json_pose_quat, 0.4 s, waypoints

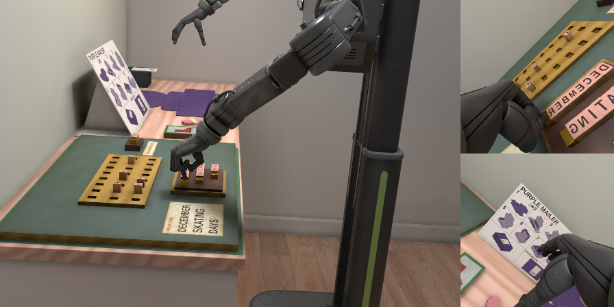R 475 -354 1100, 0 0 -100, 100 0 0, 81, tips 13 -10 103, 18 89 104, 3 90 105, -11 90 102, -24 88 86. L 436 322 859, 1 0 -100, -100 1 -1, 0, tips 18 -37 67, 15 -38 104, 5 -37 62, -8 -34 56, -18 -33 50. Base. Camera 359 1654 1343, -2 -95 -30, -100 0 6
{"right": {"position": [0.475, -0.354, 1.100], "rotation": [0.001, -0.707, -0.707, 0.000], "gripper": 0.081, "thumb": [0.013, -0.010, 0.103], "index": [0.018, 0.089, 0.104], "middle": [0.003, 0.090, 0.105], "ring": [-0.011, 0.090, 0.102], "little": [-0.024, 0.088, 0.086]}, "left": {"position": [0.436, 0.322, 0.859], "rotation": [0.003, -0.703, 0.711, -0.004], "gripper": 0.000, "thumb": [0.018, -0.037, 0.067], "index": [0.015, -0.038, 0.104], "middle": [0.005, -0.037, 0.062], "ring": [-0.008, -0.034, 0.056], "little": [-0.018, -0.033, 0.050]}, "base": [0.000, 0.000, 0.000]}

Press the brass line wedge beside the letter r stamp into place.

{"right": {"position": [0.476, -0.352, 1.100]}, "left": {"position": [0.435, 0.321, 0.862], "rotation": [0.001, -0.703, 0.711, 0.000], "thumb": [0.018, -0.038, 0.068], "index": [0.014, -0.041, 0.105], "middle": [0.006, -0.037, 0.063], "little": [-0.019, -0.033, 0.050]}}
